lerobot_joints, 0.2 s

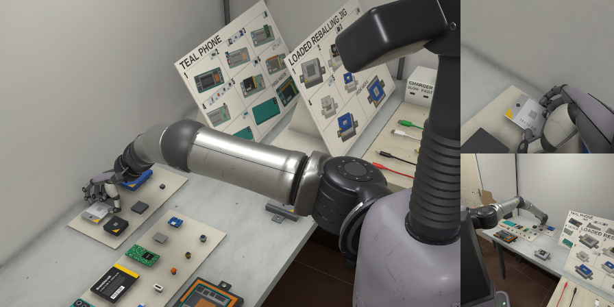R joints 101 44 -47 61 -70 47 116, 410 -643 13, 36 25 -90, 58 -82 0, 32, tips 13 9 91, 13 70 92, 6 36 63, -8 34 55. Torso joints 790. Base. Camera 454 375 900, -27 -74 -61, -92 38 -6
{"j1.pos": 101.4, "j2.pos": 44.5, "j3.pos": -47.1, "j4.pos": 61.0, "j5.pos": -70.4, "j6.pos": 47.4, "j7.pos": 115.6, "grip.pos": 39, "thumb_x.pos": 12.5, "thumb_y.pos": 8.8, "thumb_z.pos": 91.1, "index_x.pos": 12.7, "index_y.pos": 69.9, "index_z.pos": 91.8, "middle_x.pos": 5.6, "middle_y.pos": 36.3, "middle_z.pos": 62.7, "ring_x.pos": -8.1, "ring_y.pos": 34.0, "ring_z.pos": 55.1, "t1.pos": 789.7, "forward.pos": 0.0, "left.pos": 0.0, "turn_left.pos": 0.0}

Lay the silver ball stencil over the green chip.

{"j1.pos": 101.2, "j2.pos": 44.5, "j3.pos": -47.0, "j4.pos": 60.8, "j5.pos": -70.5, "j6.pos": 47.3, "j7.pos": 115.7, "grip.pos": 34, "thumb_x.pos": 12.5, "thumb_y.pos": 11.8, "thumb_z.pos": 91.1, "index_x.pos": 12.7, "index_y.pos": 66.9, "index_z.pos": 91.8, "middle_x.pos": 5.6, "middle_y.pos": 36.3, "middle_z.pos": 61.7, "ring_x.pos": -8.0, "ring_y.pos": 34.0, "ring_z.pos": 55.2, "t1.pos": 789.7, "forward.pos": 0.1, "left.pos": 0.0, "turn_left.pos": 0.0}
